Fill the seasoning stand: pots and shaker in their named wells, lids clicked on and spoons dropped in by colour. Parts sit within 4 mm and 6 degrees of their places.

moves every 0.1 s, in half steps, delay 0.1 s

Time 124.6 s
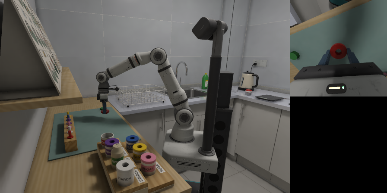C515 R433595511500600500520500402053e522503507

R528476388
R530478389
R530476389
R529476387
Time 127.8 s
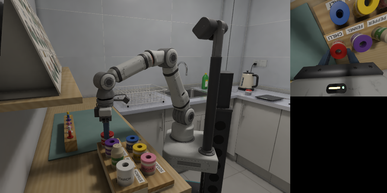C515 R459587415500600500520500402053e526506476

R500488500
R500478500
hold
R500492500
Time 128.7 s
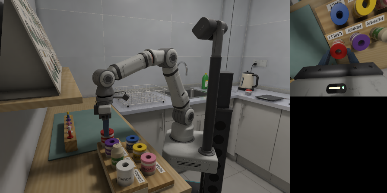C515 R459585415500600500520500402053e527506476

R500514500
hold
R502502501
hold
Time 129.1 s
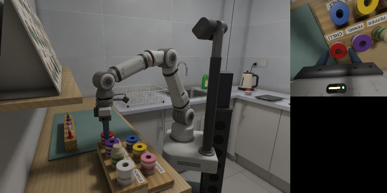C515 R459587415500600500520500402064e526506476

R500500500
hold
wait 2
R501478503
R498456511
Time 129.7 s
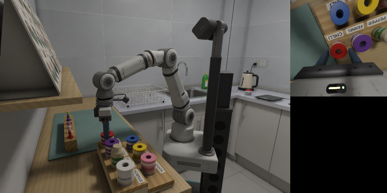C515 R459587415500600500520500402064e527506476

R491450535
R481462562500500500490
R475480590
R470494603500498500500
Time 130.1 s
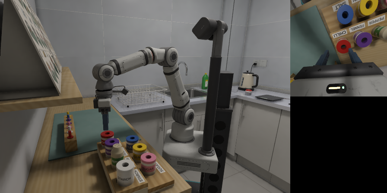C515 R456578424500600500520500402064e529503482

R469508609
R467514611
R469518612
R469520612502498501500
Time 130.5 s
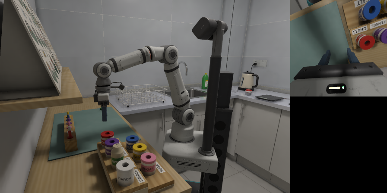C515 R449580447500600499521499402054e530501491

R467520611
R469520609
R469520609
R470522611
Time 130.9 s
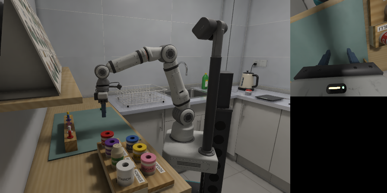C515 R443584470500600499522499402054e528501497

R467520611502498501500
R467520611
R467520611
R469522609
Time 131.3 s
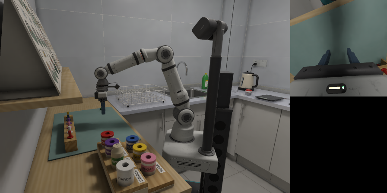C515 R436588494500600500523500403054e524502503

R469520609
R470520611500498500500
R469520612
R467522611
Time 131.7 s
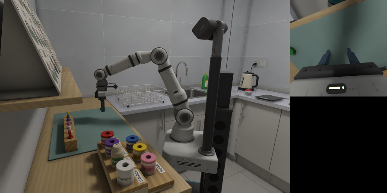C515 R429593517500600499524499403054e516506511

R469522609
R469520609502498501500
R470520611
R469520609
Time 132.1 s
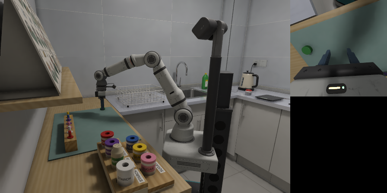C515 R422597540500600499525499403054e508512520

R470520608
R471520602
R478516582
R483510556
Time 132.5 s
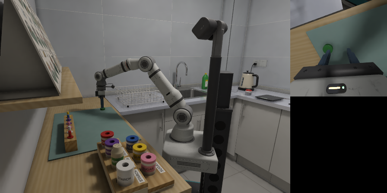C515 R417601559500600499525499403054e501518528

R491504528
R498500511
hold
hold
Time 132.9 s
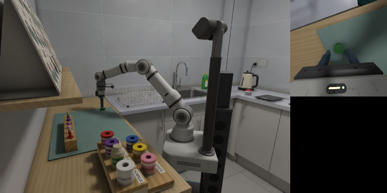C515 R415602567500600499525499403054e498522532

hold
hold
R499500497
hold
hold
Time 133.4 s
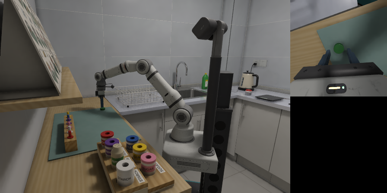C515 R414602567500600499525499403054e498522532

hold
R503520499
R506538499500500500473
R504538501
R502520501
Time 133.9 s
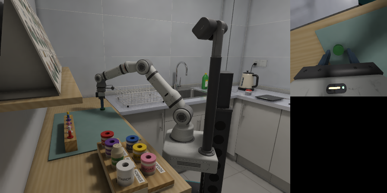C515 R415608566500600499525499403054e497522533

hold
R500502500
hold
hold
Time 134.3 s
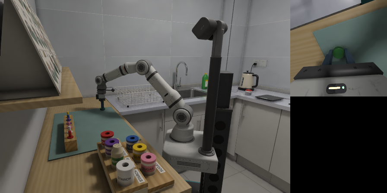C515 R415609567500600499525499403037e497522533

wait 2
R503478492
R506458480
R517450451
R526458420
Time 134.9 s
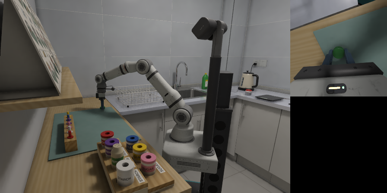C515 R416605565500600500525500403037e499521531

R532468401
R535476393
R536482391
R534482390
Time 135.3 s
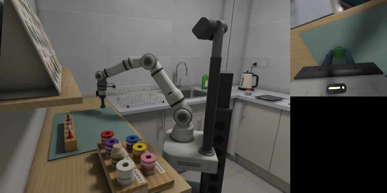C515 R423598543500600500525500403037e510510519

R537482390
R537482390
R534482390
R534482390
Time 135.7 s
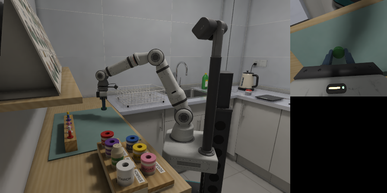C515 R430594520500600500525500403037e519504510

R534482390
R537480390
R536482391
R534482390
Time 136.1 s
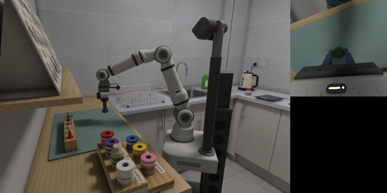C515 R438590497500600500524500403037e527501503

R534482390
R535482388
R536482391
R534482390
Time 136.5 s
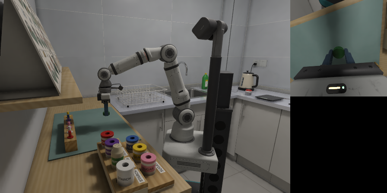C515 R446587474500600500524500403037e532500497

R534482390
R535482388
R536482391
R536482391
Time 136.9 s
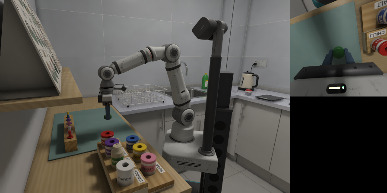C515 R453583451500600500524500403037e533500491

R534482390
R534482390
R534482390
R536482391
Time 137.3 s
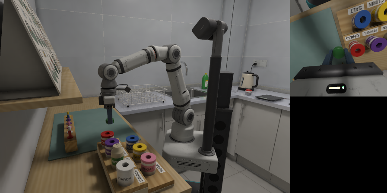C515 R460579428500600500524500403037e533502483

R537482390
R534482390
R534482390
R536484391
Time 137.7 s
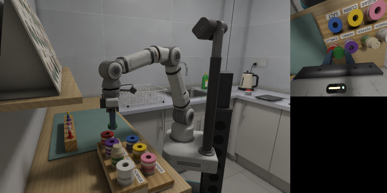C515 R468575405499600500524500403037e530506472

R535488393
R532492401
R524504427
R515512454
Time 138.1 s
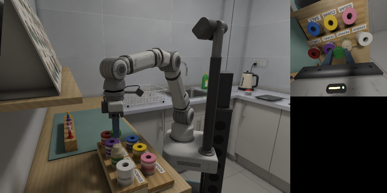C515 R475573384499600500524500403037e529513459

R506510480498500499500
hold
hold
hold
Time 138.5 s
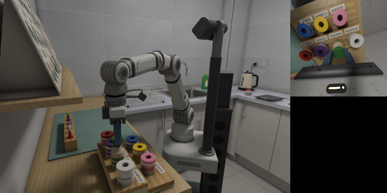C515 R476575380500600500524500403037e528514458

hold
hold
R499500502
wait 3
R500510500
R499520502
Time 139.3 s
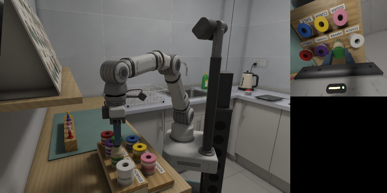C515 R476576380500600500524500403037e528514458

R499528502
R500526500
R500522500
R500520500
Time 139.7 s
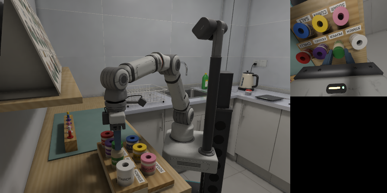C515 R476581380500600500524500403037e528514458

R500522500
R500528500
R500528500
R500526500
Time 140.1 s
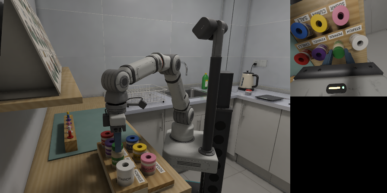C515 R476582380499600499524499403037e528514458

R500512500
R500498500
R500486500
R500478500
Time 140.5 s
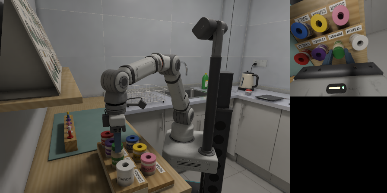C515 R476581380500600500524500403037e528514458

R500482500
hold
hold
hold
R502510501
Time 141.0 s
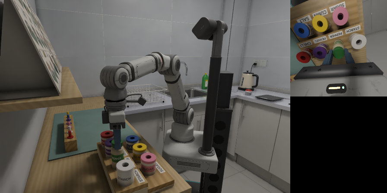C515 R476579380500600500524500403037e528514458

R500518500500500500510
R500514500
R500506500
hold
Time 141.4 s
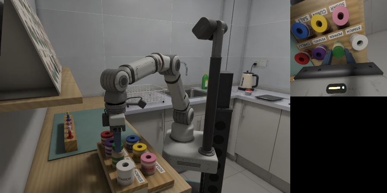C515 R476582380500600500524500403047e528514457

R500502500
hold
hold
hold
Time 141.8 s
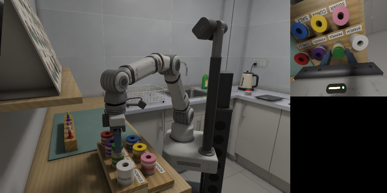C515 R476582380500600500524500403047e528514457

hold
R500476500
R498454503
R487446513499498502500
R471456524498496506483
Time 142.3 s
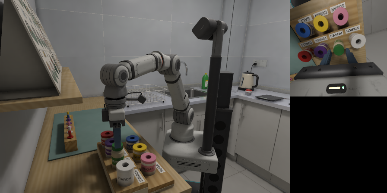C515 R475575381500600499525500403047e528514458

R447472541497494512500
R429488558495494518500
R418502567492492522500
R416512569491490523500
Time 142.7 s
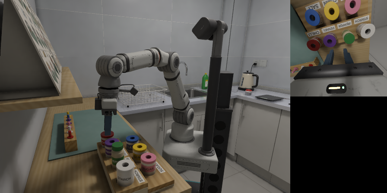C515 R462571392488599495530499405030e528510466

R416518569491490523500
R416522569491492523500
R415524568493492524500
R418524567493492524500
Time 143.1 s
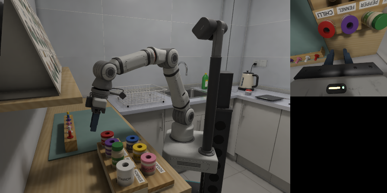C515 R444576406473596488536498407030e527506476

R418522567491490523500
R416522569491490523500
R418522567492492522500
R426520561495494518500
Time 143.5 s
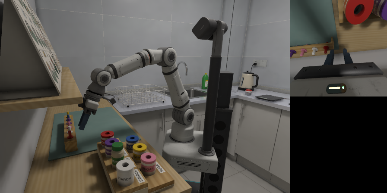C515 R426581420459589480543499410030e525505482

R443516548497496512500
R462512534
R481506516
R494502505
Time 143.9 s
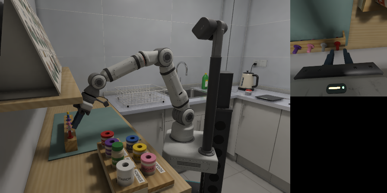C515 R418584428455587477545500411030e522506484

hold
hold
R486530493
R473556486500500500470
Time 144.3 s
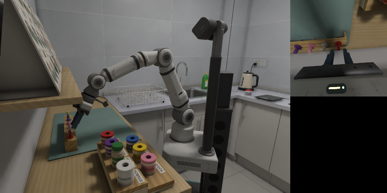C515 R417585427455586477545500411030e520506484

R473556486
R486530493
R497508498
R498504499
